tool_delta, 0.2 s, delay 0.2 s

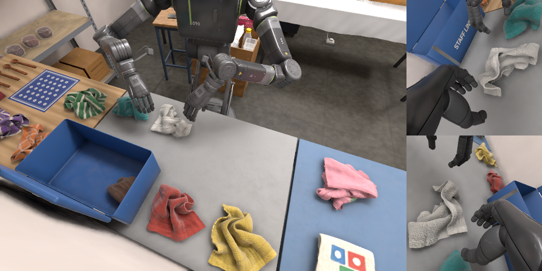R -243 611 562, 0 100 0, 51 0 -86, 56, tips 15 12 124, 21 82 126, 4 82 126, -12 83 122, -28 84 109. L -29 612 517, 0 100 0, 88 0 47, 49, tips 15 -16 125, 21 -80 125, 4 -80 126, -12 -80 122, -28 -81 110. Base. Camera 1514, 0 84 54, 100 0 0

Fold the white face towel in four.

R500500500500500500499t500500500i500500500m500500500r500500500l500501500 L504483509500500532497t500500500i500502500m500502500r500501500l500501500 B500500500
